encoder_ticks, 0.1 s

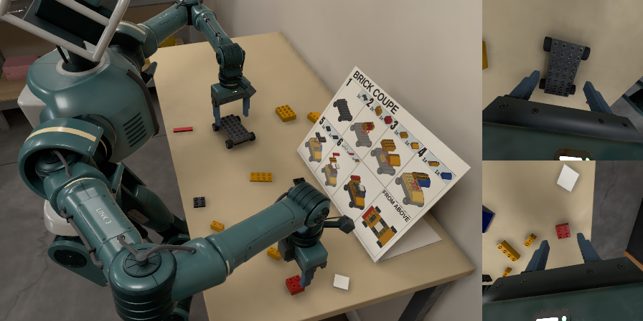R joints 101 55 -107 95 -85 81 16, 486 -299 935, 1 0 -100, 39 -92 0, 54. L joints 95 65 -98 132 89 -86 6, 335 233 934, 0 0 -100, -88 -47 0, 86. Torso joints 379. Base. Camera 376 -737 1661, -1 73 -69, 100 1 -1
3194,2673,836,3134,1082,2973,2232,54,3130,2784,928,3550,3060,1072,2111,86,379,0,0,2048

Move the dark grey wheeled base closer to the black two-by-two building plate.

3194,2673,836,3134,1082,2973,2232,54,3087,2777,907,3544,3000,1107,2118,86,379,0,0,2048
